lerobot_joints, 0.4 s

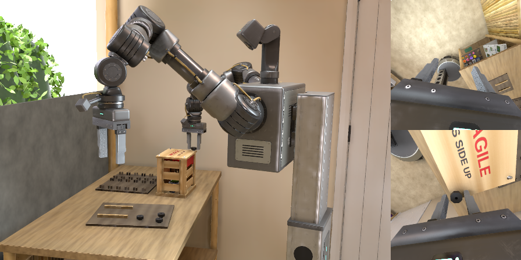R joints 116 48 -130 94 -69 16 40, 529 -435 207, 0 0 -100, 100 5 0, 38. L joints 133 12 86 112 65 36 19, 280 611 383, -1 0 -100, 89 -46 -1, 80. Torso joints 777. Base. Camera -362 1524 618, 41 -90 -15, -91 -41 2
{"right_j1.pos": 116.1, "right_j2.pos": 48.3, "right_j3.pos": -130.2, "right_j4.pos": 94.1, "right_j5.pos": -68.9, "right_j6.pos": 15.5, "right_j7.pos": 39.9, "right_grip.pos": 35, "left_j1.pos": 133.4, "left_j2.pos": 12.0, "left_j3.pos": 86.2, "left_j4.pos": 111.7, "left_j5.pos": 65.1, "left_j6.pos": 36.4, "left_j7.pos": 19.4, "left_grip.pos": 73, "t1.pos": 777.0, "forward.pos": 0.0, "left.pos": 0.0, "turn_left.pos": 0.0}

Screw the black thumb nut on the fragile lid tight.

{"right_j1.pos": 116.5, "right_j2.pos": 48.2, "right_j3.pos": -130.8, "right_j4.pos": 94.2, "right_j5.pos": -68.6, "right_j6.pos": 15.7, "right_j7.pos": -13.4, "right_grip.pos": 35, "left_j1.pos": 133.5, "left_j2.pos": 12.0, "left_j3.pos": 86.2, "left_j4.pos": 111.7, "left_j5.pos": 65.1, "left_j6.pos": 36.5, "left_j7.pos": 19.4, "left_grip.pos": 73, "t1.pos": 776.4, "forward.pos": -0.2, "left.pos": 0.0, "turn_left.pos": 0.0}
